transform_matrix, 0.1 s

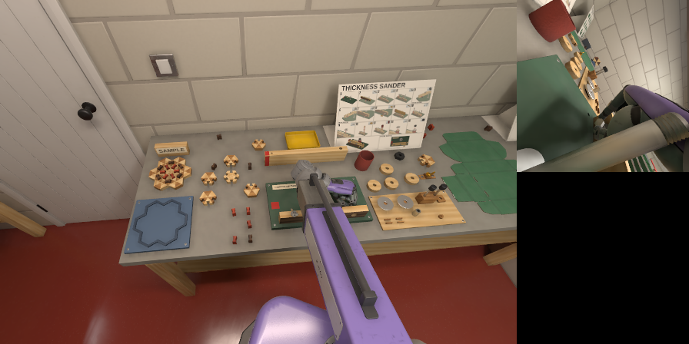R 563 22 47, -25 -55 -80, 38 -81 44, 0, tips 14 35 121, 16 63 122, 7 32 73, -8 29 67, -17 31 58. Base. Camera 26 197 829, 57 20 -80, 33 -94 0
matrix: 0.893 0.377 -0.247 0.563 0.191 -0.813 -0.549 0.022 -0.408 0.443 -0.798 0.047; gripper: 0.000; thumb: 0.014 0.035 0.121; index: 0.016 0.063 0.122; middle: 0.007 0.032 0.073; ring: -0.008 0.029 0.067; little: -0.017 0.031 0.058
base: 0.000 0.000 0.000

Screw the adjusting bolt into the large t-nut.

matrix: 0.882 0.385 -0.271 0.563 0.207 -0.835 -0.510 0.021 -0.423 0.394 -0.816 0.046; thumb: 0.015 0.034 0.121; index: 0.016 0.064 0.122; middle: 0.007 0.033 0.076; ring: -0.008 0.029 0.069; little: -0.016 0.030 0.059
